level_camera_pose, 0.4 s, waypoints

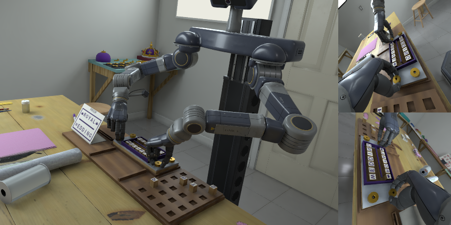R -149 479 1067, 1 100 -6, 5 -6 -100, 19, tips 14 30 124, 24 64 125, 6 64 125, -9 40 58, -21 40 53. L 14 480 879, -4 100 3, 79 5 -61, 18, tips 16 -31 123, 24 -66 125, 5 -64 125, -10 -40 58, -21 -40 53. Base. Camera 530, 3 32 95, 99 -10 0
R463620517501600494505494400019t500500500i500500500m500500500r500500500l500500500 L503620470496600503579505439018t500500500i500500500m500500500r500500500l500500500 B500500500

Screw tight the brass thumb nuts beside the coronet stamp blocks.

R463620517497600496438494422004t504508498i499495499m500494498r499501499 L503620470499600506518506402004t498494499i499506498m501504499r499499499l500499499
